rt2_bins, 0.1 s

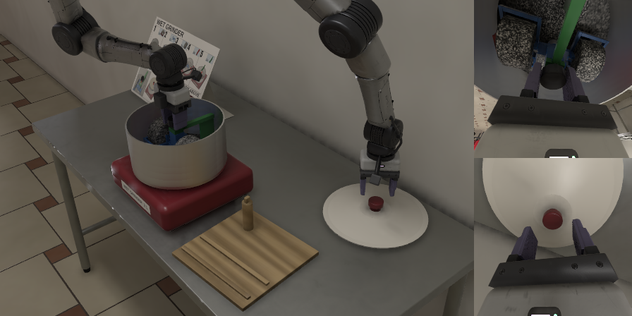R 169 -604 94, 0 -1 -100, -29 96 -1, 62. L 83 -66 233, 0 0 -100, -40 -92 0, 39. Base. Camera -1054 -811 987, 75 37 -55, 42 -91 -4

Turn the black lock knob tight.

0 128 128 128 128 128 128 86 128 128 128 127 128 87 163 128 128 128
